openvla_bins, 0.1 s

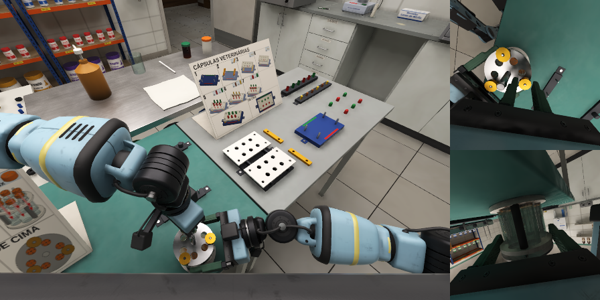R -71 230 469, -96 27 10, 14 72 -68, 93. L -96 179 460, 1 68 73, -78 -46 43, 29. Base. Head 0 47. Camera 562, 0 -68 -73

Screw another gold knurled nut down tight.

128 128 128 128 128 128 194 128 128 128 128 99 97 67 128 128 128 128 128
